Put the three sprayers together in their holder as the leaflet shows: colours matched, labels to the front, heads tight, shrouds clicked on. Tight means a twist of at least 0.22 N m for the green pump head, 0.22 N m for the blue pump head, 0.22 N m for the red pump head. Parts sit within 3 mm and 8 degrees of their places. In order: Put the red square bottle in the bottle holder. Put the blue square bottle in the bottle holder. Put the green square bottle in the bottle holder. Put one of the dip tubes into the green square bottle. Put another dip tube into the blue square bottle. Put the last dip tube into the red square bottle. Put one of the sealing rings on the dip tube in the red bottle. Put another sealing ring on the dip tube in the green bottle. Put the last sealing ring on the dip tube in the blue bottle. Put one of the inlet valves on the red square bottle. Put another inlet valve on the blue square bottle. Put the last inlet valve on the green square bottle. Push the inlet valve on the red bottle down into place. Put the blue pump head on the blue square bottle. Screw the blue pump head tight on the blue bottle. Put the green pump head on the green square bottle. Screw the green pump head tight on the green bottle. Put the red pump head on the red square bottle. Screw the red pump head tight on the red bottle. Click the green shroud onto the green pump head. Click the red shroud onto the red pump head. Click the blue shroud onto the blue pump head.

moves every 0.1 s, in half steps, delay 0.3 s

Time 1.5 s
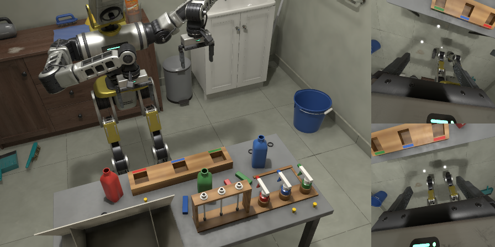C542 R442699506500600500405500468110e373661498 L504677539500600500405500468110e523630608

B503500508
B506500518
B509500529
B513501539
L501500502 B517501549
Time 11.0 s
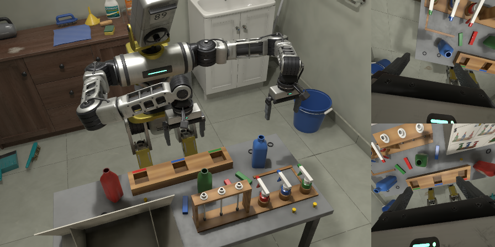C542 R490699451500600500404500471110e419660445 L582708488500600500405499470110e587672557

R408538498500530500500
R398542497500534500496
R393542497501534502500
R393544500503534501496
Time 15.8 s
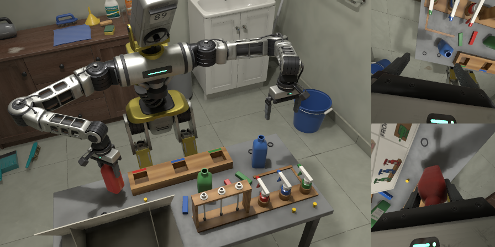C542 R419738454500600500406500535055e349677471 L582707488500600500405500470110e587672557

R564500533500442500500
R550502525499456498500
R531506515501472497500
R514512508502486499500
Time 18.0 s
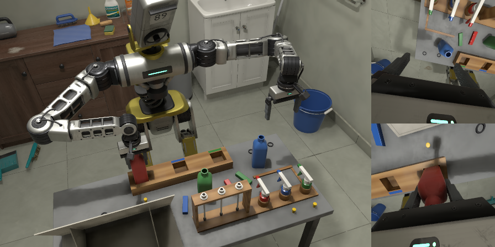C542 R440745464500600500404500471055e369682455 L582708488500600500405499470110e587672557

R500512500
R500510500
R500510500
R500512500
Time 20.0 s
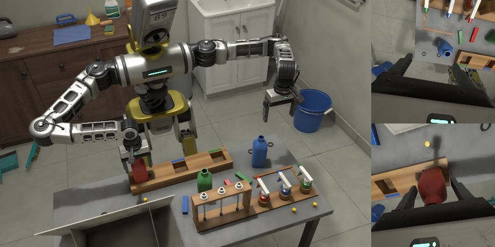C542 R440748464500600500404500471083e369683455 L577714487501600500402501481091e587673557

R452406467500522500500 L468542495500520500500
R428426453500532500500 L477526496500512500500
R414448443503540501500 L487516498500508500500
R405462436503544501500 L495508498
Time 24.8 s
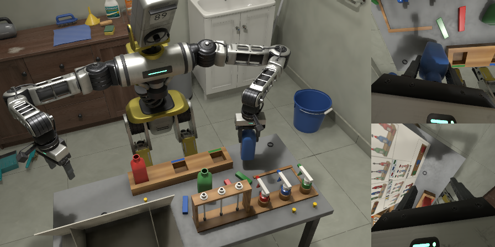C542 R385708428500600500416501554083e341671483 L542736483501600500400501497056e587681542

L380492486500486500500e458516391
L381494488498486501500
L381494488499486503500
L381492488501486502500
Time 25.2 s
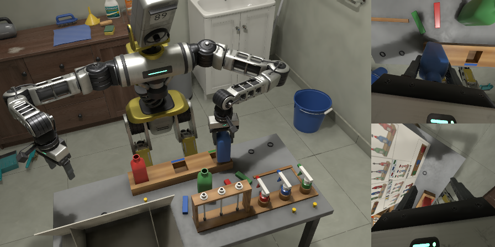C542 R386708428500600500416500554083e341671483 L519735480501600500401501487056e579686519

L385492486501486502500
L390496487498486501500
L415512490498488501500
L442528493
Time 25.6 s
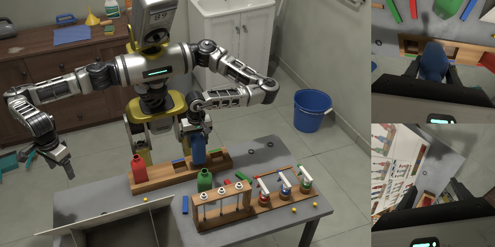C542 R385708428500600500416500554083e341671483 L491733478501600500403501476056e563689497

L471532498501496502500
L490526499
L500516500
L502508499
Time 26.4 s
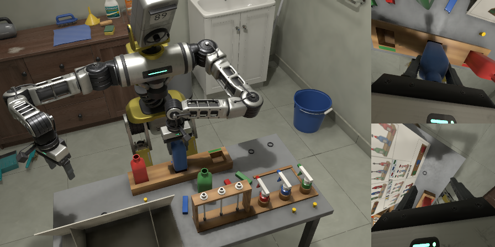C542 R385708428501600500416501554083e341671483 L481740476500600500404500471056e551694490

L500506500
L502510499
L502512499
L502512499
L500512500
L500510500
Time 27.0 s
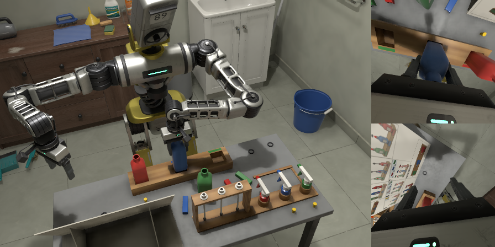C542 R385708428501600500416501554083e341671483 L481742476500600500404500471056e551695490

L500510500
L500512500
L500512500
L500512500
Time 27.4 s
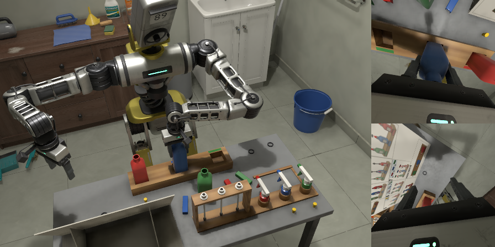C542 R385708428501600500416501554083e341671483 L481744476500600500404500471056e551696491

L500512500
L500512500e502496499
L500510500e502496499
L500510500
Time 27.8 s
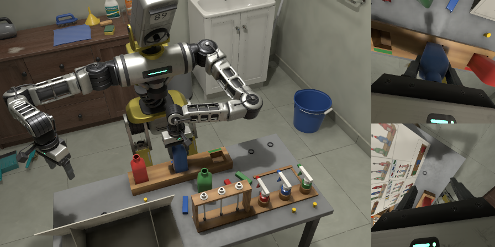C542 R385708428501600500416501554083e341671483 L481746476500600500404500471056e551697491

L500512500
L500512500
L500510500
L500510500
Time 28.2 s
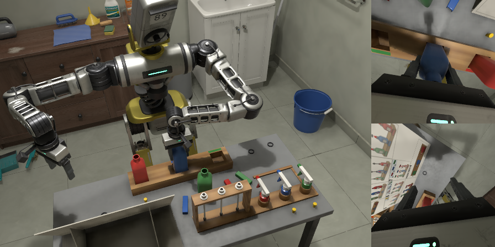C542 R385708428501600500416501554083e341671483 L481749476500600500404500471056e551697491

hold
hold
L500500500
hold
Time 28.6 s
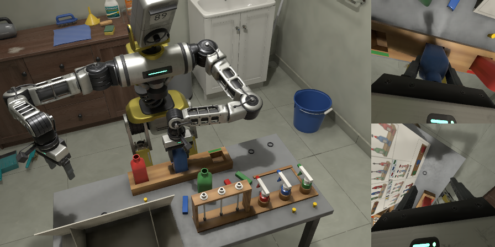C542 R386708428501600500416501554083e341671483 L481751476500600500404500471056e551698492

hold
hold
hold
L500500500500500500528
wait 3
L500492500
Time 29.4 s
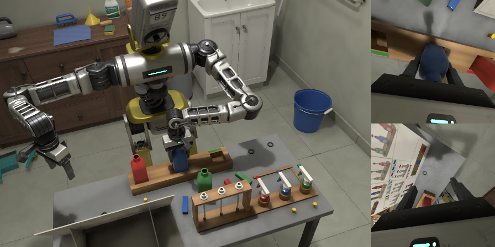C542 R386708428501600500416501554083e341671483 L481751476500600500404500471084e551698492

L500476500
L500452496500498500500
L499428489500494500500
L498422467500478500500
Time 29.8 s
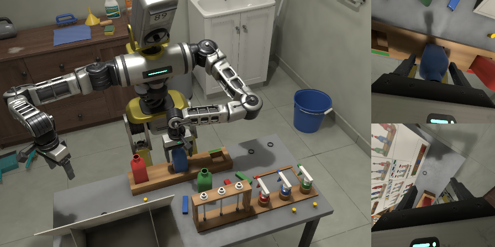C542 R386708428501600500416501554083e341671483 L481748476500600500404500471084e551697491

L498432435500458500500
L503448409500438500500
L512460397500424500500e485452481
L537466406499416498500e501446490
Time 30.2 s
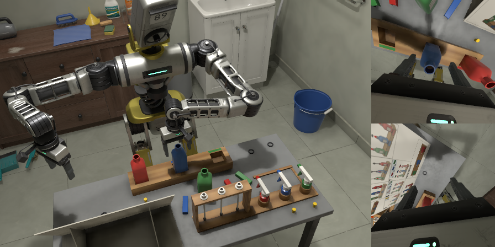C542 R385708428501600500416501554083e341671483 L480732466500600500413500450084e549690488

L568468428497414499500e528464510
L586474453498422501500
L591480470498432501500
L578498484500446500500
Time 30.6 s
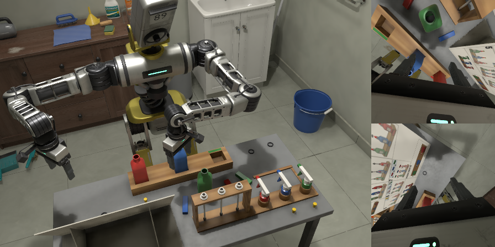C542 R385708428501600500416501554083e341671483 L488725450501600500451500413084e549681486

L554524491500464500500
L531540494499480498500
L512534498
L503522501
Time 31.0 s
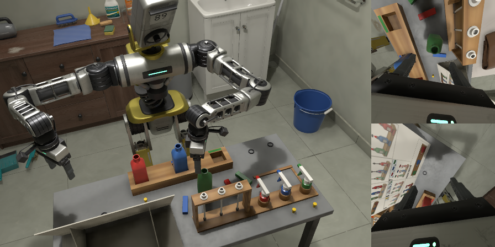C542 R386708428501600500416501554083e341671483 L504725445500600500490500400084e558682492

L500512500
L500506500
hold
hold
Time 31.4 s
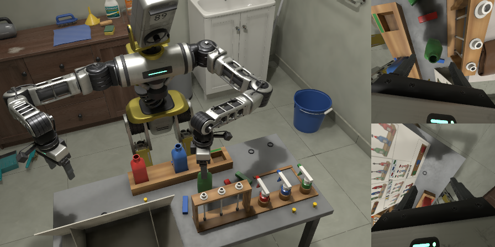C542 R385708428501600500416501554083e341671483 L506730445500600500493500400084e559684493

hold
L500520500
L499540498
L499560498
L497566499
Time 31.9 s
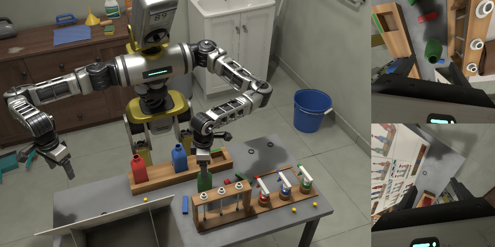C542 R385708428501600500416501554083e341671483 L506733445500600500493500400084e559685493

L500566500e496526505
L500558500e498520505
L500544500e497516504
L500532500
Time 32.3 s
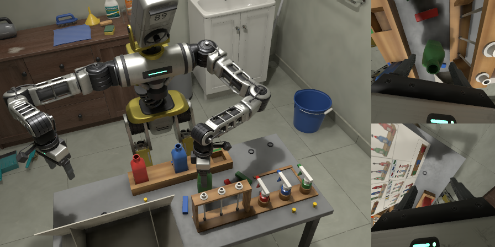C542 R386708428501600500416501554083e341671483 L505745445501600500493500400084e558691494

L500516500
hold
hold
L500500500500500500463
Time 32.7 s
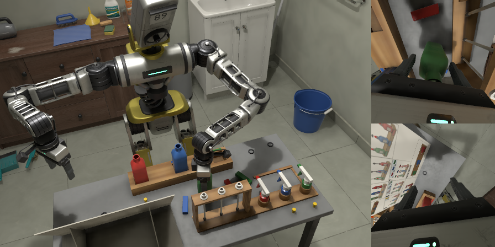C542 R386708428501600500416501554083e341671483 L505753445501600500493500400084e557694495

hold
hold
hold
hold
hold
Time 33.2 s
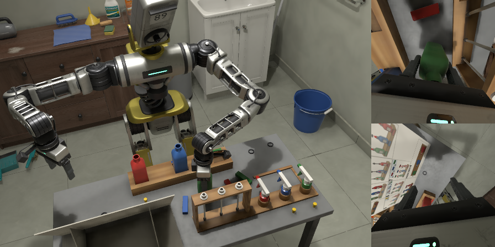C542 R385708428501600500416501554083e341671483 L505753445501600500493500400056e557694495

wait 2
L500482500
L501464502
L503442510500508500500
L508430523501518502500
L518438549500540500500
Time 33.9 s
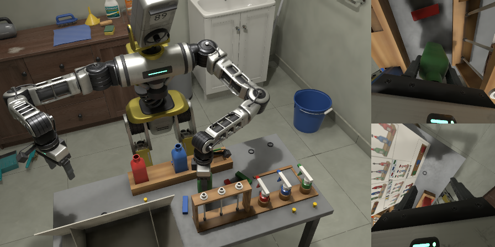C542 R385708428501600500416501554083e341671483 L506748445501600500493500400056e558692494

L528458576502560499500
L534476595502574499500e560480559
L536484603503580501500e560480567
L536488603503582501500
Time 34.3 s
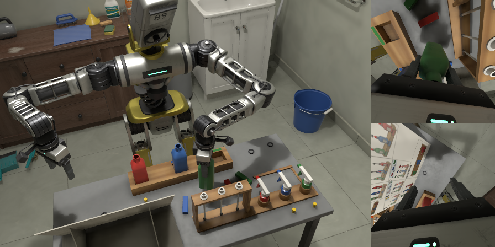C542 R385708428501600500416501554083e341671483 L509737455500600499466499406056e566687500

L533490598502578499500
L529494587502568499500
L524500573502558499500
L518516554503542501500
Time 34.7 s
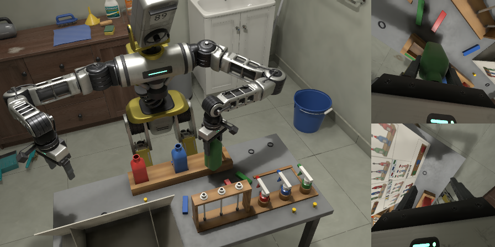C542 R386708428501600500416501554083e341671483 L517733476500600499420499440056e578684515

L512530534503526501500
L507530517502514499500
L503522505
L500514500
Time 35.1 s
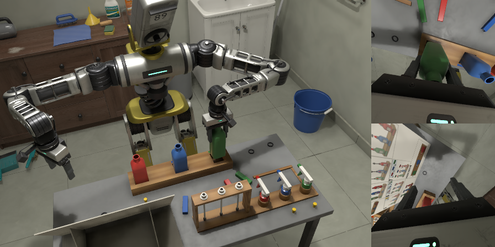C542 R386708428501600500416501554083e341671483 L521736488500600500405500469056e583684526

L499508498
hold
hold
hold
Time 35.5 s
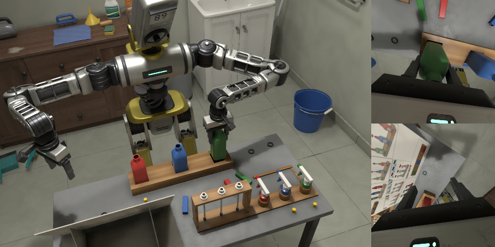C542 R386708428501600500416501554083e341671483 L521740489500600500404500471056e583685526

L500502500
L499506498
L499510498
L497512499
L498512501
L500512500
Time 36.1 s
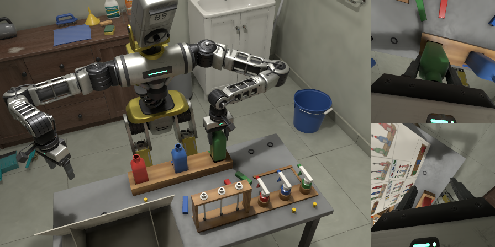C542 R386708428501600500416501554083e341671483 L521741488500600500404500471056e582686526

L500512500
L500512500
L500510500
L500510500
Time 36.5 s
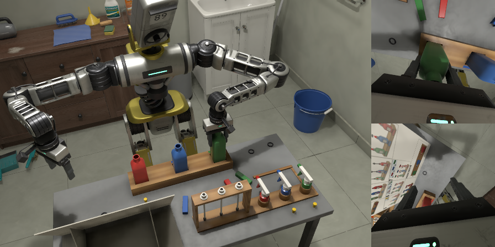C542 R386708428501600500416501554083e341671483 L521744488500600501404501471056e582687526

L500512500
L500512500
L500512500
L500512500
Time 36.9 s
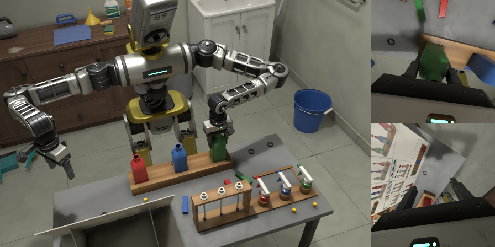C542 R386708428501600500416501554083e341671483 L521746488500600500404500471056e582688526

L500512500
L500510500
L500510500
L500512500
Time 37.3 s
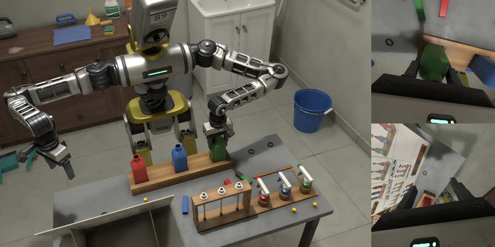C542 R385708428501600500416501554083e341671483 L521748488500600500404500471056e582689526

L500510500
hold
hold
L500500500
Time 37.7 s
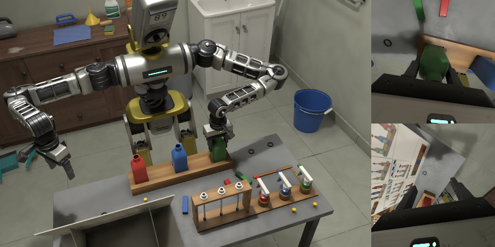C542 R385708428501600500416501554083e341671483 L521751488500600500404500471056e582690527

hold
hold
hold
L500500500500500500528
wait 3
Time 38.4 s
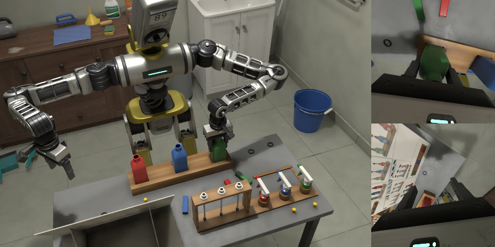C542 R385708428501600500416501554083e341671483 L521751488500600500404500471081e582690527

L500496500
L500482500
L501460497
L505436493500498500500
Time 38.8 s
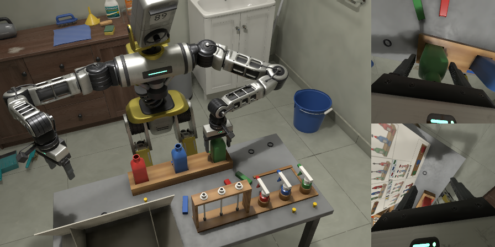C542 R386708428501600500416501554083e341671483 L521750488500600500404500471084e582690527

L517424481500492500493
L539432458500484500500
L559448433500476500493
L570464416501470502500
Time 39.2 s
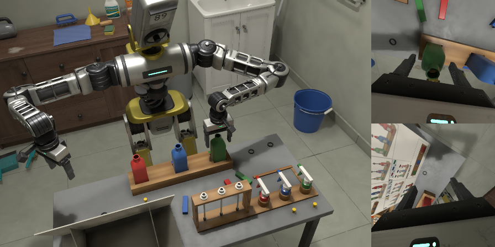C542 R385708428501600500416501554083e341671483 L523738486500600500405500469076e583685526

L570476407500466500492
L558480397500464500500e486484458
L538478390499462498491e474484437
L513478383499462498500
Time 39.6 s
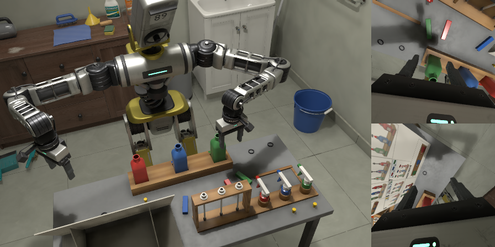C542 R386708428500600500416501554083e341671483 L538729467500600501415500447061e582681524

L493480383497464499494
R500502500 L480480385497468499500
L474484395499470498496
L474496416499476498500
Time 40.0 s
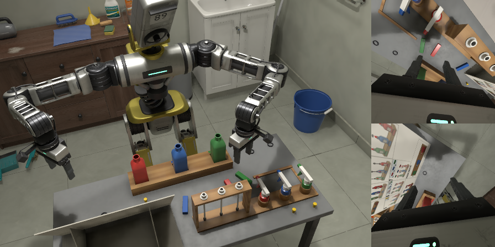C542 R386708428500600500416501554083e341671483 L540725446499600501431500428046e574679508

L481508440497484499500
L491518466497490499500
L496520489
L498516496
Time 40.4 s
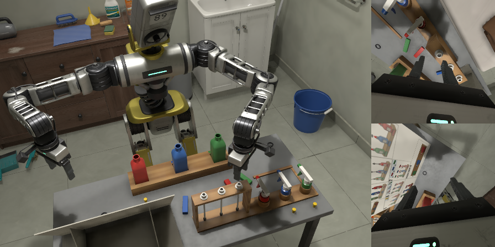C542 R386708428500600500416501554083e341671483 L535723427499600500445500416042e562677494

L499508498
hold
hold
hold
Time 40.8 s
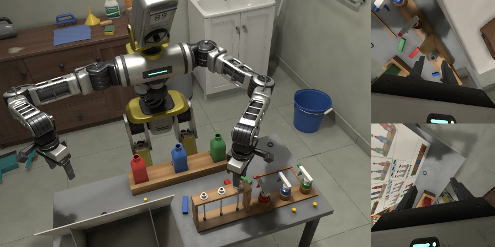C542 R386708428501600500416501554083e341671483 L535726426499600500446499416042e560679493

L500518500500500500492
L500534500500502500480
L500538500
L498528501
L498516501
